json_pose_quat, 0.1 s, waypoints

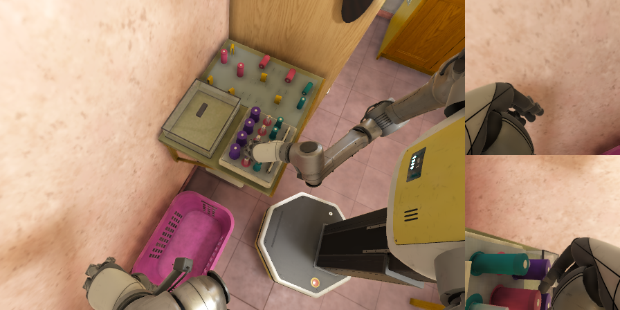R 460 -136 121, 43 -56 -71, 82 58 5, 19, tips 15 26 134, 16 74 136, 7 48 68, -12 47 60. L 579 346 380, 0 0 -100, -100 0 0, 104, tips 9 10 133, 25 -112 135, 6 -113 135, -11 -113 131. Base. Camera 426 245 950, 10 -36 -93, -93 -35 3
{"right": {"position": [0.460, -0.136, 0.121], "rotation": [0.349, 0.433, 0.816, -0.157], "gripper": 0.019, "thumb": [0.015, 0.026, 0.134], "index": [0.016, 0.074, 0.136], "middle": [0.007, 0.048, 0.068], "ring": [-0.012, 0.047, 0.060]}, "left": {"position": [0.579, 0.346, 0.380], "rotation": [0.002, 0.707, -0.707, 0.000], "gripper": 0.104, "thumb": [0.009, 0.010, 0.133], "index": [0.025, -0.112, 0.135], "middle": [0.006, -0.113, 0.135], "ring": [-0.011, -0.113, 0.131]}, "base": [0.000, 0.000, 0.000]}

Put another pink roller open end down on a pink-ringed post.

{"right": {"position": [0.473, -0.191, 0.146], "rotation": [0.323, 0.486, 0.795, -0.166], "gripper": 0.026, "thumb": [0.014, 0.021, 0.134], "index": [0.016, 0.080, 0.136], "middle": [0.006, 0.047, 0.079], "ring": [-0.011, 0.044, 0.070]}, "left": {"position": [0.579, 0.345, 0.380], "rotation": [0.001, 0.707, -0.707, 0.000]}, "base": [0.000, 0.000, 0.001]}
